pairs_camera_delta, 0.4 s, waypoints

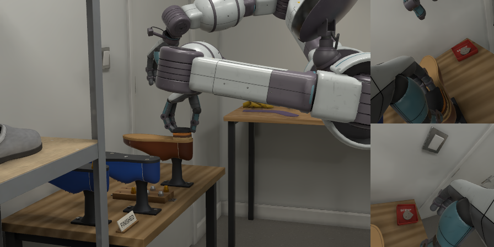R -101 -156 2165, 0 99 17, -44 -15 89, 70, tips 21 12 153, 30 103 154, 6 103 154. L -8 12 2033, 1 99 17, 95 4 -32, 48, tips 21 -23 153, 31 -91 155, 7 -92 154. Base. Camera 567, -1 -99 -17

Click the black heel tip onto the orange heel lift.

R: position x=+0 y=+0 z=+0 grip=+1 thumb thumb_x=+0 thumb_y=+0 thumb_z=+0 index index_x=+0 index_y=+0 index_z=+0 middle middle_x=+0 middle_y=+0 middle_z=+0 | L: position x=+0 y=+13 z=+3 grip=-15 thumb thumb_x=+6 thumb_y=-54 thumb_z=-21 index index_x=-2 index_y=+36 index_z=-12 middle middle_x=-1 middle_y=+21 middle_z=-6 | base forward=+0 left=+0 turn_left=+0.0
